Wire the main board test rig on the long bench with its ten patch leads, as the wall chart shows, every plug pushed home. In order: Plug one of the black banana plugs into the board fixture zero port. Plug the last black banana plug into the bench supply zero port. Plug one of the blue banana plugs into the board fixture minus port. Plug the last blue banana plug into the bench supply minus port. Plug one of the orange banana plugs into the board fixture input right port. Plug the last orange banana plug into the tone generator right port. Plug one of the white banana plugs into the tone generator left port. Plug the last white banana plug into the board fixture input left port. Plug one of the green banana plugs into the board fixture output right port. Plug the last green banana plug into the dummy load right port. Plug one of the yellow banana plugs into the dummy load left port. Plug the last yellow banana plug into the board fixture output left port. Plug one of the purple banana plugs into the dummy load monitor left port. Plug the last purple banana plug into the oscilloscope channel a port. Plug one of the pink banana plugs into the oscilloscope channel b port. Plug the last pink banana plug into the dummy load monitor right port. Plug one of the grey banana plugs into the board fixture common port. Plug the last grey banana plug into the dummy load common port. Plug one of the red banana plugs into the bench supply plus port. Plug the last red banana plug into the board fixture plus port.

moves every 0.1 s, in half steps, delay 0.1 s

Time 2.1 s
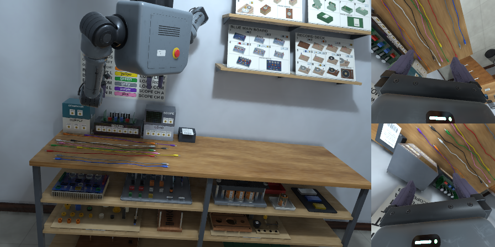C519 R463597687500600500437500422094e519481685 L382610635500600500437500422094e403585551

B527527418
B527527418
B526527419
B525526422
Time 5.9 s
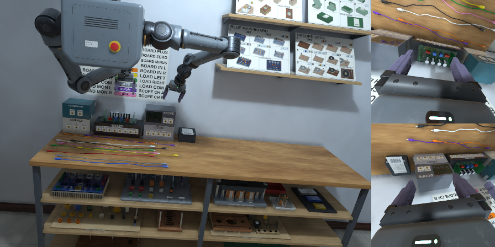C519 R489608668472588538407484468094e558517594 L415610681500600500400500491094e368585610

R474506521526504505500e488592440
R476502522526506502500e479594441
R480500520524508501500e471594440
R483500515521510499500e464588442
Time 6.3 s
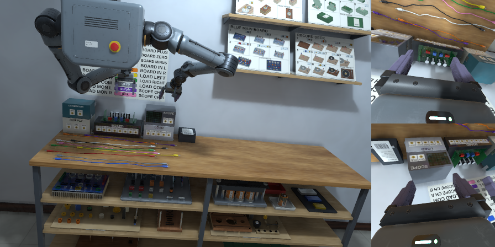C519 R483609673471578555406488468094e555537581 L415610681500600500400500491094e368585610

R489500511518512496500e459582446
R493500510514512495500e453578449
R495502506511514496500e449572451
R498502503508514496500e447564454
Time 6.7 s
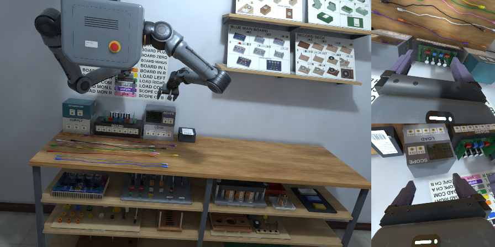C519 R481609675478571567403494475094e546555569 L415610681500600500400500491094e368585610

R498504499505512496500e447558457
R500504497504512495500e446550461
R498504496501512496500e449544468
R499504494500510497500e452536473
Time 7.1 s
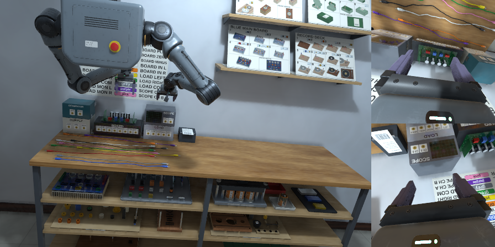C519 R481610675487569571401498484094e535568560 L415610681500600500400500491094e368585610

R499504494500508497500e458530476
R499504494500506497500e465524480
R499504494498506499500e473518486
R501502496498504499500e479514491
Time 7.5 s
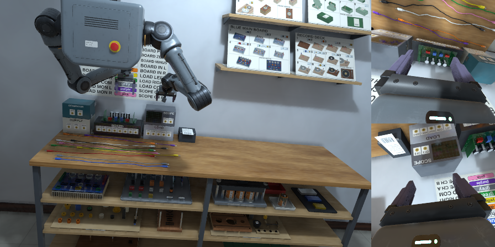C519 R481611674492570571401500490094e525575555 L415610681500600500400500491094e368585610

R500502497498502499500e486508495
Re494504498
hold
hold
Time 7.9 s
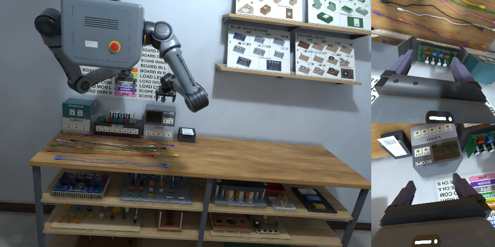C519 R481612673494571570400500492094e522577554 L415610681500600500400500491094e368585610

R502508501 L481500495507500500500
R500520503 L459500491514500501500
R496532502 L433502486519500502500
R499536504 L416502481525500504500
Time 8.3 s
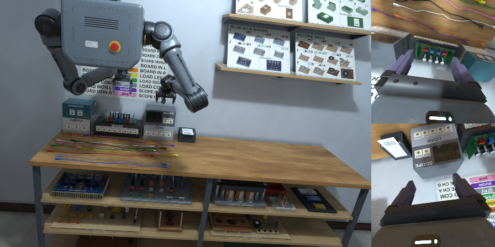C519 R481615674494571570400500491094e522577553 L409610680500600507400500491094e363587608

R499540504 L409506481529500502500
R499544504 L406512481530500503500
R498542506 L407520479530500503500
R500540507 L409528481528500504500
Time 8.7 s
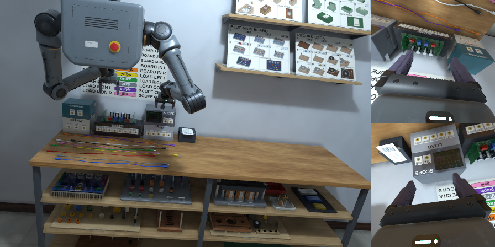C519 R481624675494571570400500492094e519579553 L388612676498596529400500492094e343593595

R501540506 L413538481526500502500
R500538503 L418544482526500502500
R500536503 L421552482526500502500
R499534504 L425558483526500502500
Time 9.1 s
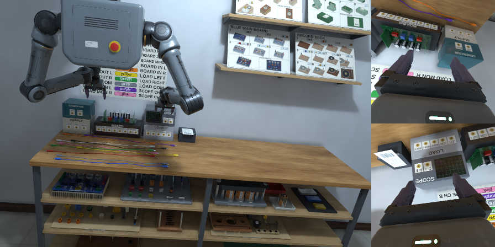C519 R480632676494571570400500491094e517581554 L370621672496588548400500492094e325593575

R499532504 L429564484523500503500
R502530504 L431566485522500501500
R502530504 L434564484522500501500
R498528503 L438560485520500503500e467474454
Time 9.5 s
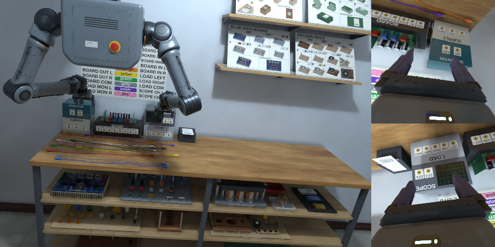C519 R481639677494571571400500492094e515582555 L354634668495578562400500492094e319589554

R498522503 L450548489516500502500e472478474
R500514503 L466534494512500501500e485486483
R502506501 L485518496
hold
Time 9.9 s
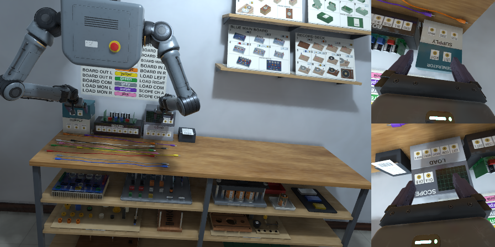C519 R480644678494571571400500492094e513583556 L345644666494571570400500492094e314585547

hold
hold
R500502500 L500502500
R500510500e503508502 L500510500e500510500
R500526500e504524501 L500524500e500526500
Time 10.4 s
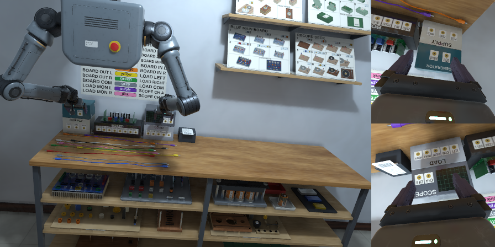C519 R480644678494571571400500492094e513583556 L344644666494571570400500492094e314585546

R501540498e502538501 L500540500e501540498
R500548500e497544500 L500550500e503544500
R500550500e497544500 L500550500e502542501
R500544500e499542502 L500544500e500542500
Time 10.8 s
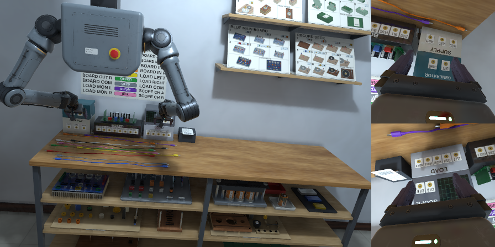C519 R480654677494571570400500492094e513591556 L344654666494571570400500492094e314592546

R500538500e500540500 L500538500e500540500
R500528500e503538500 L500528500e497538498
Re503522500 Le497522498
hold
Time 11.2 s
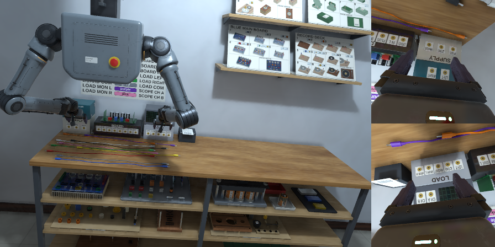C519 R480661677494571570400500492094e513600556 L344661666494571570400500492094e314601546

hold
hold
hold
Le492498504
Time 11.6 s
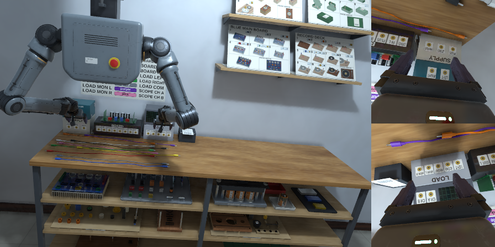C519 R480661677494571570400500492094e514600556 L344661666494571570400500492094e314602546

Le467488520
Le445478536
Le439472544
Le442472546
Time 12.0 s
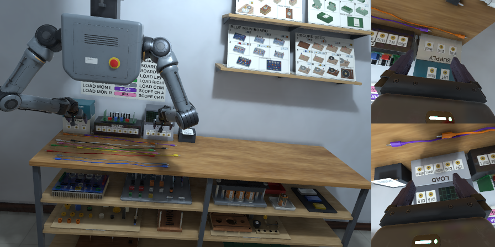C519 R480661677494571571400500492094e514600556 L344661666494571570400500492094e307599550

Le449470547
Le453470547
Le458470548
Le463472548
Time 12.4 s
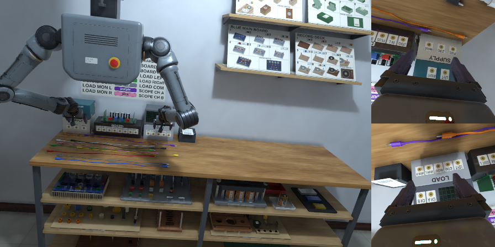C519 R480661677494571570400500492094e514600556 L344661666494571570400500492094e296593561

Le469472547
Le472472546
Le476472545
Le479472544
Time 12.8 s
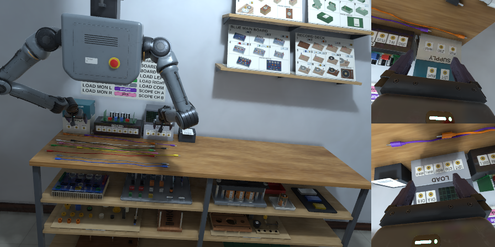C519 R480661677494571571400500492094e514600556 L344661666494571570400500492094e288586571

Le482474544
L500500500e486476542
R501500498499506502500 L500500497498494499500e494486528
R502500497496514502500 L498502496497488498500
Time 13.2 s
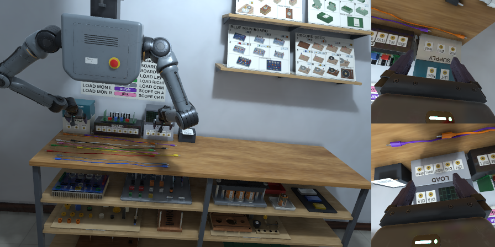C519 R480661678494571570400500492094e514600556 L344661666494571570400500491094e284581580

R505504491495522504500 L499506492495480496500
R507506488495528504500 L497506490494474495500
R508508486494532505500 L497508490495472494500
R505508486494534505500 L497508490495470494500
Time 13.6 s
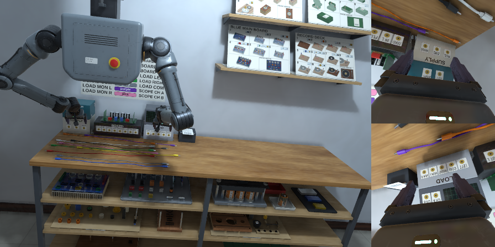C519 R482662675505573568401497510094e508603555 L344662664485574566403503475094e287583582

R507510485492534504500 L496508489494468495500
R507510485492534504500 L497508488492468494500
R508508486494534505500 L500510487492470494500
R507508485494534505500 L496508489494470495500
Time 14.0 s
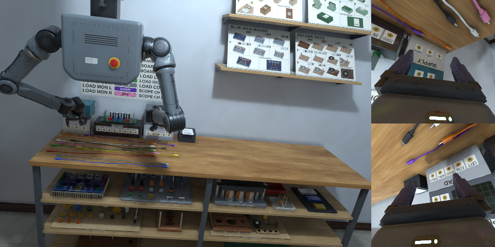C519 R483664672518578560407494536094e499606555 L343664662474578557412505453094e291588582

R507508485492534504500 L497508488494468495500
R505510484492534504500 L499508489494468495500e519514512
R505510484492534504500 L499510489494470495500e517514508
R505508484491534505500 L497508488494470495500e520518503
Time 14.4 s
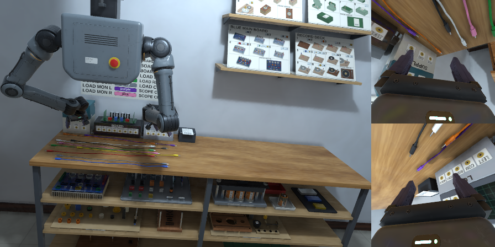C519 R484666668530582550419493559094e492609559 L342666659465582546426506433094e296592583

R506508482491534505500 L498508486492468494500e524520498
R506508482494534505500 L500508487492468494500
R505508484494534505500 L500510487494470495500
R503510482492534504500e439512537 L500508487495470494500
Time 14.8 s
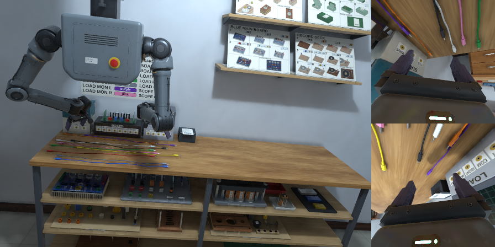C519 R485668664537586536437494578094e485612566 L342668656460586532444505417094e301596583

R504508485492534504500e422508533 L500508487495468494500
R502508484492534504481e388500528 L498510486492468494481
R505512484492532504500e381492524 L500512487492470494500
R501514486493522502500e423492519 L501516488494472495500
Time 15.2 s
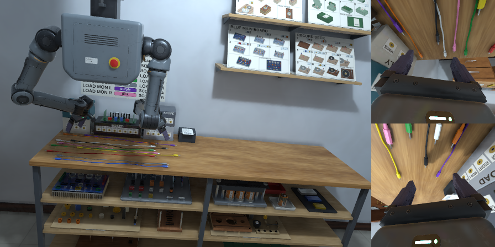C519 R486669661541589521459497591094e468613573 L342670653458589518466503406094e307600582

R500506493497510500500 L502512491497482498500
hold
hold
hold
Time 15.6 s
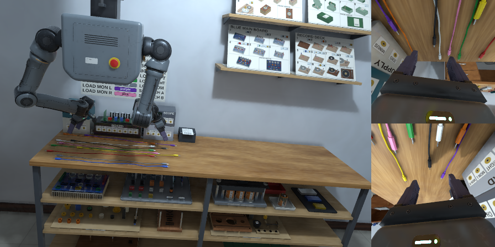C519 R486671659541590517466498594075e458612575 L342672652458590511476501403075e311603582

hold
hold
R500500500500500500460 L500508500498498499460
R500500500500500500460 L500518500498494499460
R502500501500500500460 L501520498498494499460
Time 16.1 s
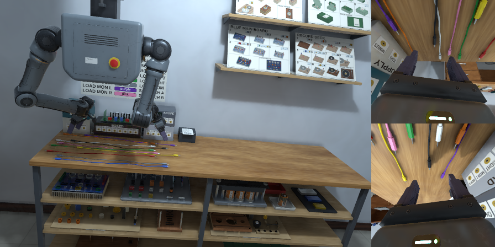C519 R486671659541590517466498594075e458612575 L342672652458590511477501403075e312603582

L501516498498494499500
R500500500500500500460 L501510498
R498500499500500500466 L500504500500498500460
L500500500500500500469
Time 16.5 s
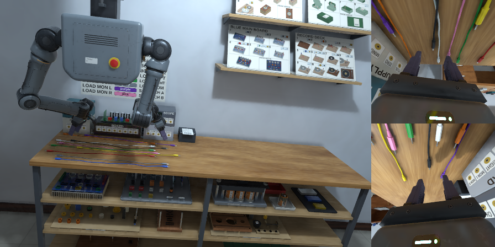C519 R486671659541590517466498594039e458612575 L342676651458591508481500402051e315605581

R500500500
hold
hold
hold
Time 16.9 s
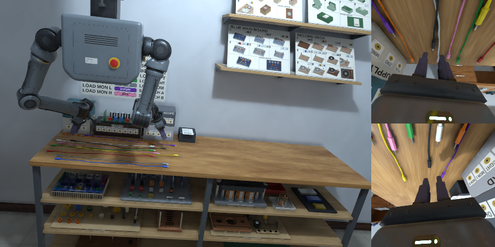C519 R486671659541590517466498594020e458612575 L342676651458591508481500402021e315605581

hold
R500500503
R497498510503500502500
R493492525508500503500e521504506
R491488538514498505500e540506508
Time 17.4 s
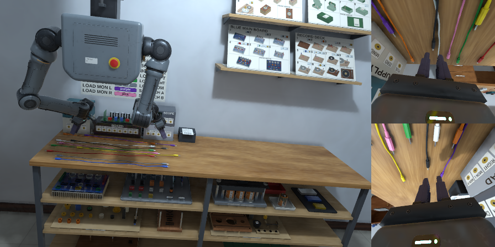C519 R486670661540590518466496594020e458612575 L342676651458591508481500402020e315605581

R487486550517498508500e553508510
R478486551517498511500e563506513
R471486548514496511500e575504514
R468490536510496513500e583500516
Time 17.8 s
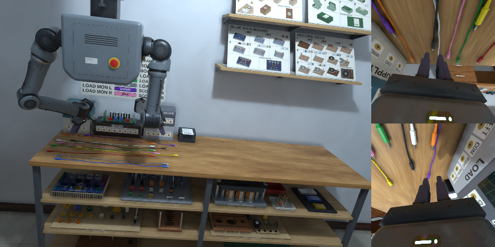C519 R482667672535589529466483592020e469614578 L342676651458591508481500402020e315605581

R470498520505498514500e591494517
R476508499497500510500e593488516
R487516477491502505500e592484515
R501522463487504500500e587480514
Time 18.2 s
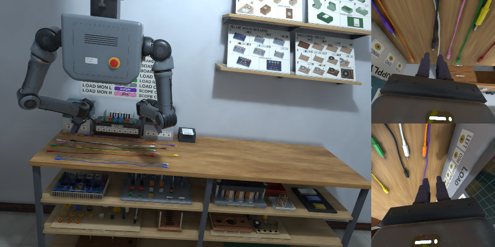C519 R476668674528591531467479592020e488613582 L342676651458591508481500402020e315605581

R516524449484508495500e581476512
R528522444483510492500e571474509
R535518444483510489500e560474508
R536516450486510489500e546478505
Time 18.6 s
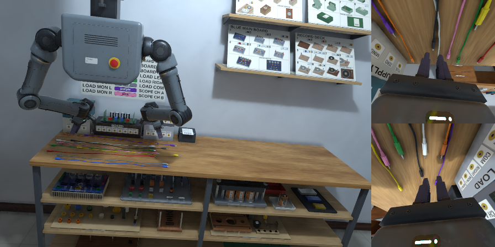C519 R480673663534592518472492596020e507607586 L342676652458591508481500402020e315605581

R533510460490508490500e535482504
R521506473493506492500e523488503
R510502487e510494500
hold
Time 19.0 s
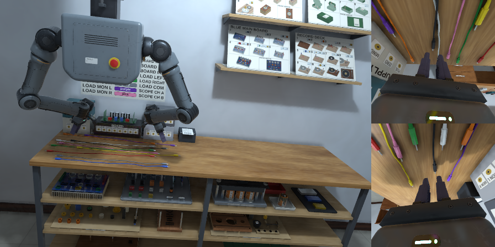C519 R486675656541591510477500597020e515603587 L342676651458591508481500402020e315605581

hold
hold
R502502501 L500504500
R501518506500506500500 L499518504500494500500
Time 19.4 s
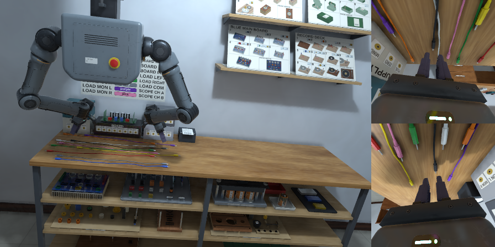C519 R486675656541591510477500597020e515603587 L342676651458591508481500402020e315605581

R499538512500512500500 L500532507500486500500
R499546514500512500500 L498540509500484500500
R499544512500510500500 L500540507500486500500
R501538506 L500534503
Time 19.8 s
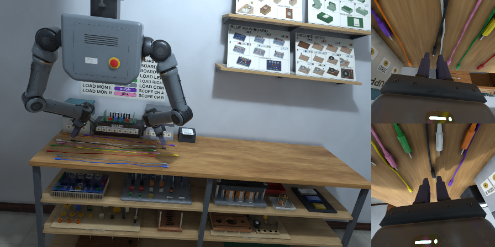C519 R486683658542591506484500599020e508607586 L342683653458591504491500400020e322608581

R502530501 L502528501
R500516500 L499516504
R499506502 L500506510
R499506502 L501506511
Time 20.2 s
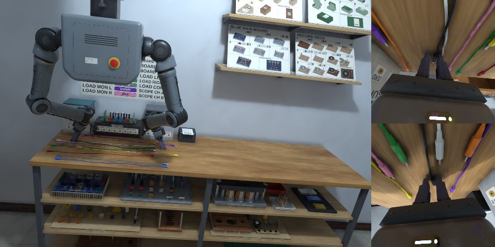C519 R486688658542591506486500599020e501609585 L342688654458591503493499400020e327610581

R500510500 L502512504
L500510497
hold
hold
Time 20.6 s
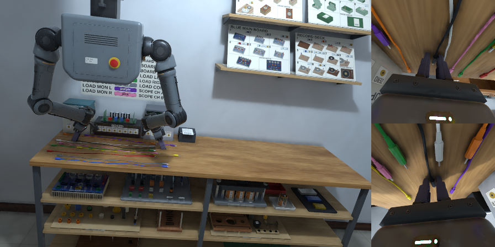C519 R486689659542591506486500599020e500610585 L342689655458591503492500400020e329610581

R498502499500500500480 L500504497500500500480
hold
hold
hold
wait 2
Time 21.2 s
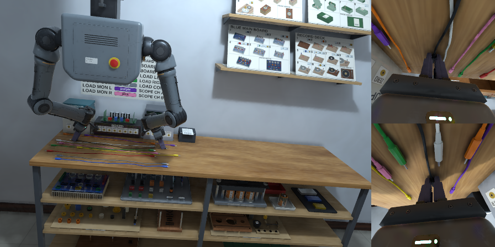C519 R486689659542591506486500599010e500610585 L342689655458591503492500400010e329610581

hold
hold
R498482499500498500500 L502484497500502500500
R493460500500494500500 L504464498500506500500
R479444504500482500500 L505452504500516500500
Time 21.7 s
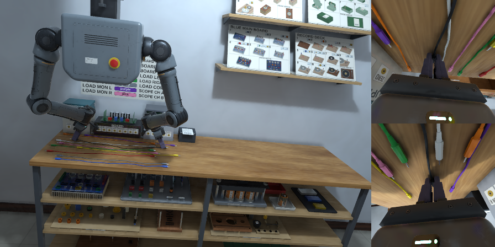C519 R486687658542591507484500599010e502609585 L342687655458591504491500400010e328610581

R459440504500472500500 L505454506498526499500
R439446501500468500500 L498470509498532499500
R426454501497466500500 L494488511500534500500
R419456504497466500500 L491494511500534500500
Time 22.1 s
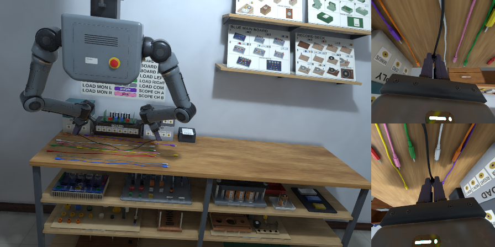C519 R475674659540590516464500593010e512604592 L343679656460591512471500404010e320607580

R418458505500466500500 L490494513500532500500
R415462505500466500500 L490496513500532500500
R414468504499466502500 L491496511500534500500
R409476503499466502500 L491494511501534498500
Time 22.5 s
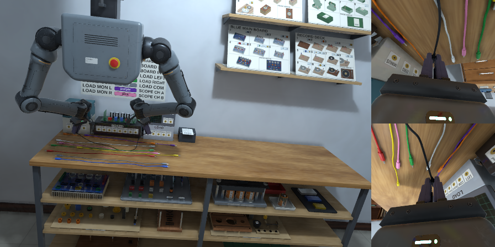C519 R457665660535590525441500580010e513600605 L341678659464591521448499415010e318607575

R409482503500466500500 L491496511503534500500
R408488505500466500500 L493496512502534501500
R408494505499466502500 L490494513500532500500
R405498503499466502500 L490494513501532498500
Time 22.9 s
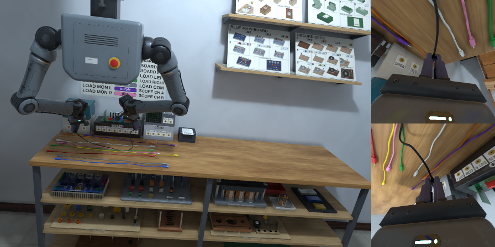C519 R437662661527590533422501562010e505601613 L339677662471591531428500431010e318607567

R406502501500464500500 L491496511500534500500
R405506503502464501500 L493494512500534500500
R405508505500466503500 L495494514500534500500
R406510501499466502500 L493496512500532500500
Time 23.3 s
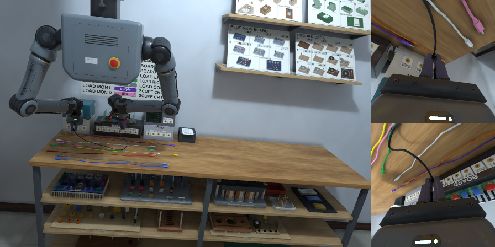C519 R416663662517590539408500539010e492604615 L337675665480591537412500452010e320608561

R406512501500466500500 L491496511500532500500
R405514503500466500500 L491494511501534498500
R409514503499466502500 L491496511501534498500
R421516508500468503500 L494506518498530499500
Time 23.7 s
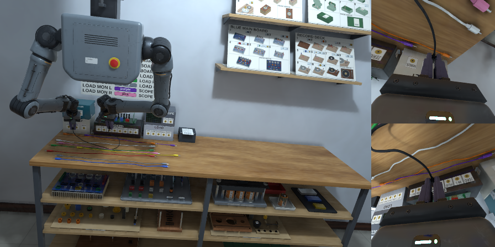C519 R395666663507591542401501514010e478607614 L336674667490590541403500476010e323608558

R439518517502472501500 L496516528498526499500
R468516526500480500500 L499524534500518500500
R489512524499488502500 L498526532500512500500
R500508513 L498516519
